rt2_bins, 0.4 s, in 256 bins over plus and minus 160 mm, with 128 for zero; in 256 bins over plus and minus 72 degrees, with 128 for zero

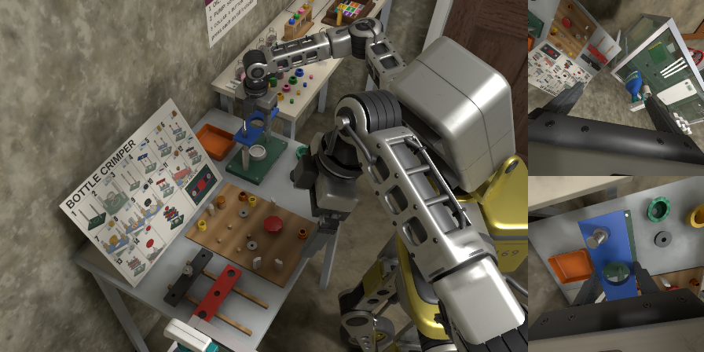R 384 -491 940, 0 0 -100, -85 52 0, 58. L 316 119 1349, 29 -1 -96, 0 100 -1, 110. Base. Camera 386 533 1953, -1 -63 -78, -100 3 0

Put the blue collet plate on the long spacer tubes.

0 127 128 99 128 128 128 149 128 128 128 128 128 128 0 128 128 128
